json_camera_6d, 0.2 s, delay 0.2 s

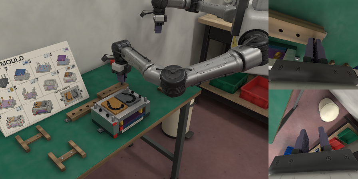R 148 -370 1559, -1 83 56, -4 -56 83, 28. L -64 -53 1286, -2 82 57, 61 -45 66, 6. Base. Camera 754, 1 -83 -56
{"right": {"position": [0.148, -0.370, 1.559], "rotation": [-0.999, 0.014, -0.036, -0.038, -0.556, 0.830], "gripper": 0.028}, "left": {"position": [-0.064, -0.053, 1.286], "rotation": [-0.794, -0.360, 0.490, 0.608, -0.446, 0.657], "gripper": 0.006}, "base": [0.000, 0.000, 0.000]}

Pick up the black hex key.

{"right": {"position": [0.148, -0.370, 1.559], "rotation": [-0.999, 0.014, -0.036, -0.038, -0.555, 0.831], "gripper": 0.028}, "left": {"position": [-0.065, -0.083, 1.266], "rotation": [-0.794, -0.345, 0.501, 0.608, -0.444, 0.658], "gripper": 0.000}, "base": [0.000, 0.000, 0.000]}
